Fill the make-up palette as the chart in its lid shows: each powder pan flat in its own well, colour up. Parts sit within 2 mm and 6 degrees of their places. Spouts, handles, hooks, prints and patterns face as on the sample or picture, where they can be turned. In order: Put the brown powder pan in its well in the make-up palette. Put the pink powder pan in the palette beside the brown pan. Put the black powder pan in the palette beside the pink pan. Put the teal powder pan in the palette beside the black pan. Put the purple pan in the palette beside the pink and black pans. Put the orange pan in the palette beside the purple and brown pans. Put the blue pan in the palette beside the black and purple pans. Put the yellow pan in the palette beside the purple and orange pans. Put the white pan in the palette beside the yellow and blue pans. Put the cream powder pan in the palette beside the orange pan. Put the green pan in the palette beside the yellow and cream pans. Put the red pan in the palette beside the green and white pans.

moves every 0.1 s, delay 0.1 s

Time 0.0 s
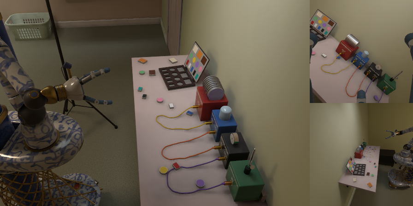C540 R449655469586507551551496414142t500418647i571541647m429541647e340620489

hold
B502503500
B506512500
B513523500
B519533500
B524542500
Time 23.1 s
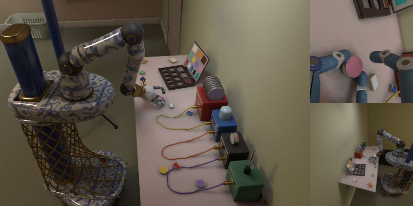C540 R505743557569557545571459443037t500471646i520512645m477514646e474627519

R526486533497507505500i499500500
R529489536497508506500
R531492537497509506500
R531493537496509506500m502497500
R530494538496509506500i501500501m501497500
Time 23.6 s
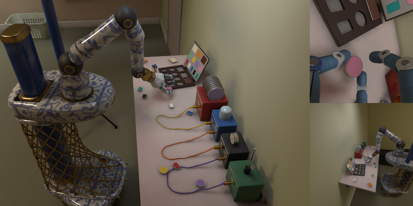C540 R518737572568565534568462437036t500472646i520512645m477514646e467617535

R529496536497509506500t500502500
R527500533497508505500e489508547
R522505528497507504500i501501500
R515509519498505503500m501498499
R508512509t500501499
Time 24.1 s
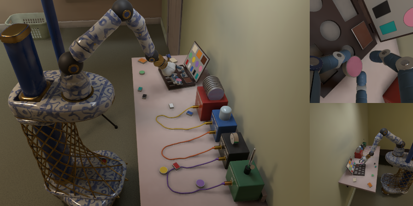C540 R534737592564575518560465428037t500472647i521512646m476514647e461619558

R504509501
R501503499i501500500
hold
Rt500504499i498498499m504497499
Rt500505499i496498499m506496498
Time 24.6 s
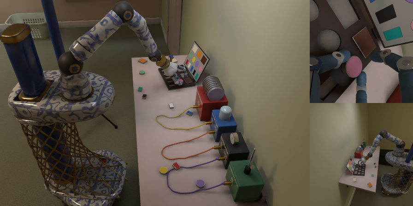C540 R537741594564575516559465428039t500471646i522513646m476514646e461623562

hold
hold
R500500499t500503499i500501500m502495499
Rt500502499i502501500m501496499
Rt500501500i502501501
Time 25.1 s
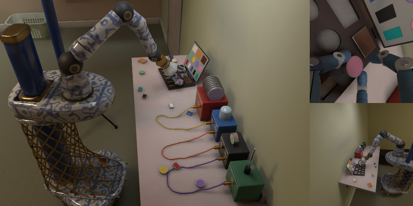C540 R537741594564575516559465428034t500472646i518511645m477515646e461623562

Ri502501501m501497500
Ri502501501
R500501500m501498500
R500504500500500501500
R499505500
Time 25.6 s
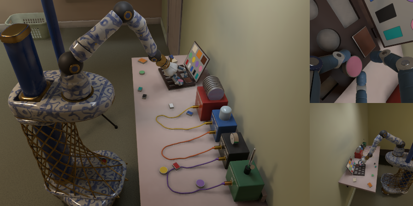C540 R537741594564575516559465428038t500471647i521512646m476514647e461623562

R500503500m501499499
R501501500i501500500
R501500501501500499500
R501500500502500497500
R501500499503500495500t500501500
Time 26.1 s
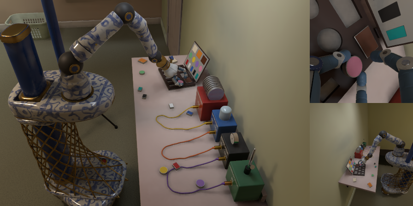C540 R537743594564575516559465427038t500472647i522512646m475515647e462624562

R501500499502500495500m501499500
Rt500500499m500500501
Rt500499500m499501500
Rt500498500i502501500m498501500
R501499500t500497500i503502500m498501499
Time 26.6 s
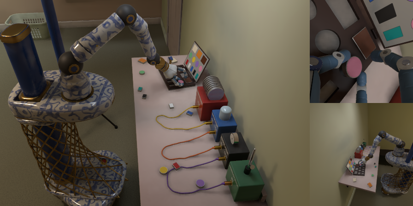C540 R537743594568571518557464427040t500471646i522513646m475515647e465625560

Rt500497500i503502500m497501500
Ri504503500m498501500
Rm499500500
R499499500t500498500i504502500m498501500
R499498500
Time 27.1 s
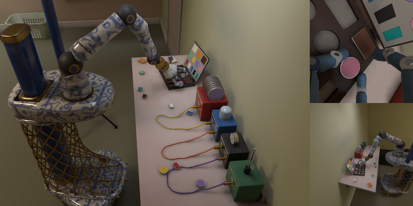C540 R537742594568571518557464427047t500468647i526515646m472516647e465625560

R500497500t500499500
hold
hold
hold
hold
R501500500502500499500
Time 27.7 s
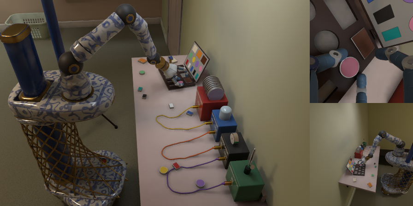C540 R537742594568571518557464427051t500466647i529517646m471517647e464625560

R502500501504500498500
R502500501505500498500
R502500501505500498500
R502500501505500498500
R502499501505500498500
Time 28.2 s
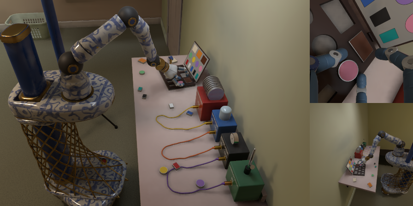C540 R538742595570568523556468424051t500466647i529517646m471517647e467626556

R501499501
R499500501
R498500502
R498500502501500500500
hold
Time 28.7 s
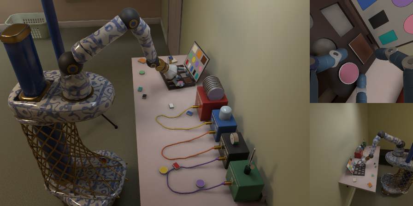C540 R538741596571566525556470423051t500466647i529517646m471517647e469627553

R499500501
hold
R501500499
R502499498
R502499497
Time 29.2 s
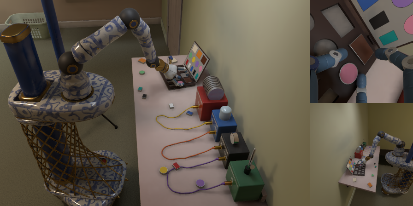C540 R538741596571566526556470422051t500466647i529517646m471517647e469627553

R502499497
R502499498
R501499499
hold
hold
R496492498500498499500t500503500i498499500m503498500
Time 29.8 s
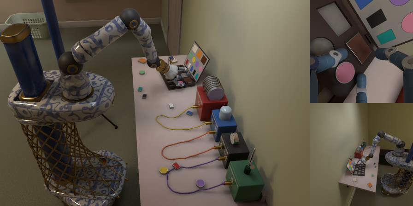C540 R539741595571566526556470422051t500466647i529517646m471517647e469627552

R492486496500495499500t500505500i496498500m505497500
R486484491500491499500t500505500
R479488486500487499500t500504500i496498500
R474492483500484498500t500503499i496498499m504497498
R472495483500482498500t500501500i499499500m501499500
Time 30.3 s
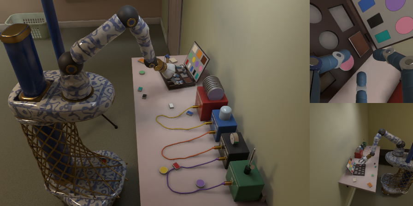C540 R533735592568564534564469430042t500472647i525515646m475515647e468621544

R471497483500482498500
R472499483501482498500i500500501
R471501483501482498500
R471501482501481499500
R472501483500481499500
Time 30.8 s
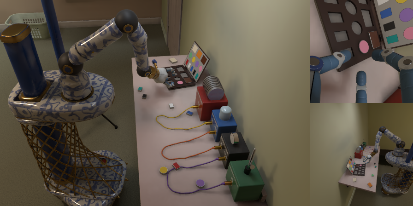C540 R517733583556561555582466454039t500473647i524514647m476514647e468618524

R472501483500482498500
R471502483501482498500
R471502482501481499500
R472502482500481499500
R472503483500482498500
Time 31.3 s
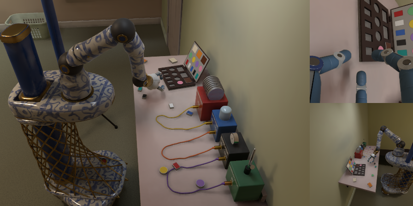C540 R501733574537559572592463484039t500473647i524514647m476514647e466619504

R471505483500482498500
R472507483500482499500
R474509485500483499500
R477512487500485499500
R484515491500489499500
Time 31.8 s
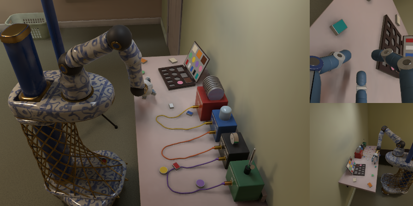C540 R486736566514558580591460513039t500473647i524514647m476514647e464621495

R491516495500494500500
R496510498500497500500
R499503499
hold
hold
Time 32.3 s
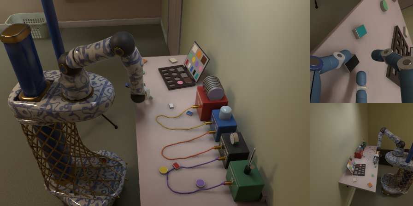C540 R481741563506557582588458523039t500473647i524514647m476514647e467627493

R501504501500504501500
R501507501500508501500
R501508501499508501500
R501507501499505500500t500503500i497498500m503498500
R500506500t500503499i496498499m504498499
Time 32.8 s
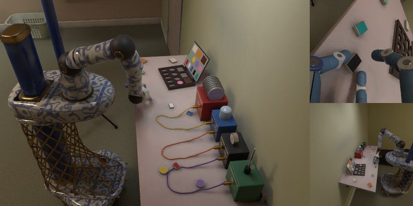C540 R481744563512558581590460515039t500473647i524514647m476514647e467629491

R500504500t500504499i494497498m506497498
R500503500t500504500i496498500m504498500
Ri497498501m503498501
Rt500503501m502499501
R501501500t500501500i497498499m503498499
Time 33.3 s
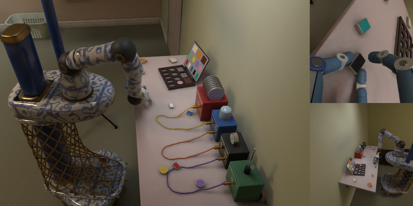C540 R481746563513558580590460514027t500478646i518511646m481511646e468632490

Rt500503499i495497497m505497497
Rt500502499
Rt500504499i496497498m505496498
hold
R500499500i498499500
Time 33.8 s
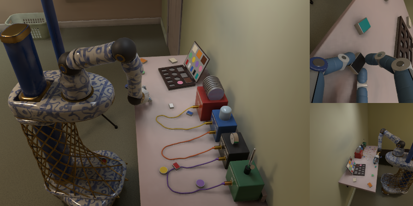C540 R481746563513558580590460514020t500480646i513508644m484511646e468632490

R502493503500502500500t500502499i500501501m502496499
R505486506499505500500i501501501
R511484512498510500500
R516486517497514501500
R519489519496517501500
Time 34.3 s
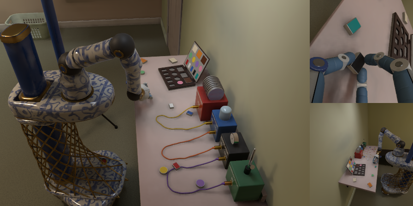C540 R484742566520559578591460507020t500480646i513507645m484511646e467627492

R519491521496518501500
R519493521495518501500
R520494521495519501500
R521494522496519501500
R521495522496518500500t500504499i499500500m502495499
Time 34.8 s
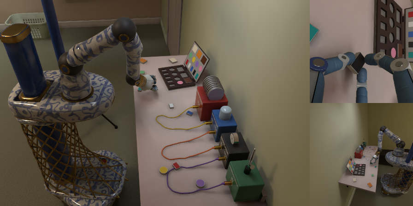C540 R495738577541567562591462481020t500480646i513507645m483511646e468619511

R521496522495519500500i499499499m503495498
R520496522495519501500e489489554
R520496522495519501500
R521496522495519501500t500503499i501500501m503496499
R521497522495518501500i501501501m502496499
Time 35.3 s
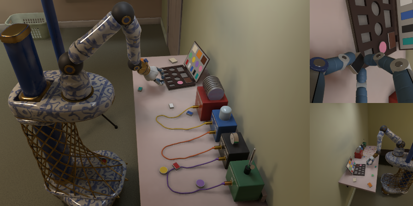C540 R507736588557572539580461455019t500480646i512507644m483510646e463614538

R521498522495518501500
R519502520496517501500t500502499i501501501m502497499
R517505519496516500500i502501501
R513509514497512500500t500501499m501498499
R508512509498507500500
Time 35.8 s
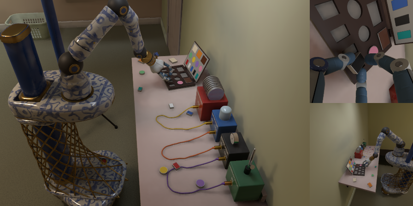C540 R517737598564576514563458435021t500480646i513508645m483510647e456616561

R504508504i502501500
Rt500503499i499499499m504497498
R500500500
hold
R500500500500501500500t500503499
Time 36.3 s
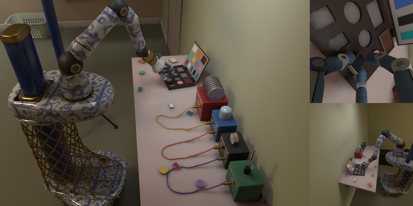C540 R519741600564576508559457432021t500480646i514508645m483510646e455620567

R500502499500503499500
R500505499500504497500
R500505500
R499504500
R500502501
